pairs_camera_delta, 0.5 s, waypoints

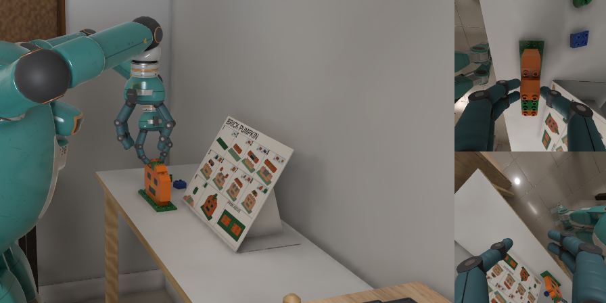R -180 -20 1409, -3 96 27, -98 -8 18, 56, tips 0 -37 146, 12 36 147, -12 36 147. L -227 22 2006, 3 100 7, 92 -5 39, 30, tips 0 24 146, 12 -24 147, -12 -23 147. Base. Camera 681, 4 -96 -26

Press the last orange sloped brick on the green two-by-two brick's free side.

R: position x=+0 y=+0 z=+0 thumb thumb_x=+0 thumb_y=+0 thumb_z=+0 index index_x=+0 index_y=+0 index_z=+0 middle middle_x=+0 middle_y=+0 middle_z=+1 | L: position x=+0 y=+6 z=+1 grip=-18 thumb thumb_x=+0 thumb_y=-15 thumb_z=-6 index index_x=+0 index_y=+13 index_z=-4 middle middle_x=+0 middle_y=+15 middle_z=-4 | base forward=+0 left=+0 turn_left=+0.0
